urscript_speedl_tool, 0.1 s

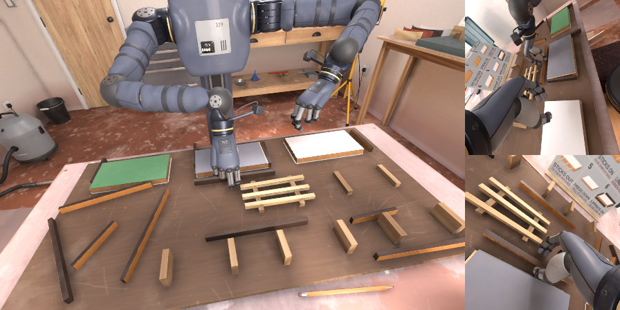R -28 446 454, -2 98 19, 10 19 -98, 31, tips 15 24 124, 24 70 126, 6 70 125, -10 40 66, -21 39 60. L 205 358 586, 0 100 0, 81 0 59, 31, tips 15 -24 125, 24 -70 125, 6 -70 126, -10 -40 66, -22 -39 60. Base. Camera 482, -4 63 78, 100 6 0

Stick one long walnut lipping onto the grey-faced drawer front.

speedl(in_tool([0.000, -0.007, 0.001, 0.26, 0.02, 0.00]), a=5) # right
rq_move(172) # right
set_thumb([0.000, 0.000, 0.000]) # right
set_index([0.000, 0.000, 0.000]) # right
set_middle([0.000, 0.000, 0.000]) # right
set_ring([0.000, 0.000, 0.000]) # right
set_little([0.000, 0.000, 0.000]) # right
speedl(in_tool([0.000, 0.000, 0.000, 0.00, 0.00, 0.00]), a=5) # left
rq_move(174) # left
set_thumb([0.000, 0.000, 0.000]) # left
set_index([0.000, 0.000, 0.000]) # left
set_middle([0.000, 0.000, 0.000]) # left
set_ring([0.000, 0.000, 0.000]) # left
set_little([0.000, 0.000, 0.000]) # left
set_base([0.000, 0.000, 0.00])
